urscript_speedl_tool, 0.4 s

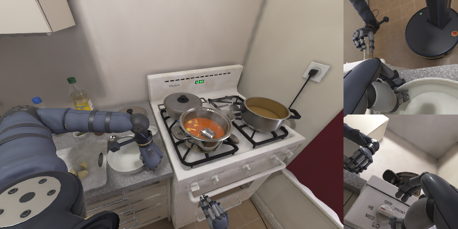R 136 652 220, -47 -1 88, 2 -100 0, 35, tips 15 22 125, 23 72 125, 6 72 125, -10 40 66, -21 39 60. L -110 525 318, -28 92 29, -64 -40 65, 0, tips 16 -40 124, 22 -53 126, 5 -54 125, -12 -45 120, -28 -51 109. Base. Head 32 38. Camera 1474, 0 61 79, 100 0 0

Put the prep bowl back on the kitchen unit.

speedl(in_tool([0.000, 0.000, 0.000, 0.00, 0.00, 0.00]), a=5) # right
rq_move(163) # right
set_thumb([0.000, 0.000, 0.000]) # right
set_index([0.000, 0.000, 0.000]) # right
set_middle([0.000, 0.000, 0.000]) # right
set_ring([0.000, 0.000, 0.000]) # right
set_little([0.000, 0.000, 0.000]) # right
speedl(in_tool([0.000, 0.000, 0.000, 0.00, 0.00, 0.00]), a=5) # left
rq_move(222) # left
set_thumb([-0.001, 0.028, 0.002]) # left
set_index([0.001, -0.028, 0.001]) # left
set_middle([0.000, -0.025, 0.001]) # left
set_ring([0.000, -0.026, 0.000]) # left
set_little([0.000, -0.029, 0.000]) # left
set_base([0.000, 0.000, 0.000])
set_head([0.00, 0.00])
